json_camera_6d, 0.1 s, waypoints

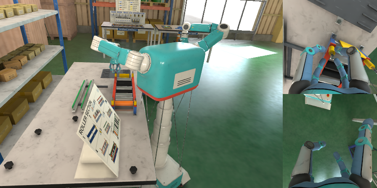R 368 -390 1634, -7 86 50, -8 -50 86, 32, tips 0 -23 123, 92 0 112, 0 23 123, -94 0 111. L -231 -199 1580, -6 87 50, 30 -46 84, 36, tips 0 25 123, 25 0 124, 0 -25 123, -25 0 123. Base. Camera 1586, 6 -87 -49
{"right": {"position": [0.368, -0.390, 1.634], "rotation": [-0.995, -0.021, -0.099, -0.075, -0.501, 0.862], "gripper": 0.032, "thumb": [0.000, -0.023, 0.123], "index": [0.092, 0.000, 0.112], "middle": [0.000, 0.023, 0.123], "ring": [-0.094, 0.000, 0.111]}, "left": {"position": [-0.231, -0.199, 1.580], "rotation": [-0.953, -0.196, 0.231, 0.298, -0.459, 0.837], "gripper": 0.036, "thumb": [0.000, 0.025, 0.123], "index": [0.025, 0.000, 0.124], "middle": [0.000, -0.025, 0.123], "ring": [-0.025, 0.000, 0.123]}, "base": [0.000, 0.000, 0.000]}

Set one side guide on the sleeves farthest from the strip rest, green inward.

{"right": {"position": [0.367, -0.390, 1.634], "rotation": [-0.995, -0.021, -0.099, -0.075, -0.502, 0.862], "gripper": 0.032, "thumb": [0.000, -0.022, 0.123], "index": [0.096, 0.000, 0.108], "middle": [0.000, 0.023, 0.123], "ring": [-0.097, 0.000, 0.108]}, "left": {"position": [-0.248, -0.209, 1.565], "rotation": [-0.949, -0.201, 0.242, 0.309, -0.457, 0.834], "gripper": 0.035, "thumb": [0.000, 0.025, 0.123], "index": [0.025, 0.000, 0.124], "middle": [0.000, -0.025, 0.123], "ring": [-0.025, 0.000, 0.123]}, "base": [0.000, 0.000, 0.000]}
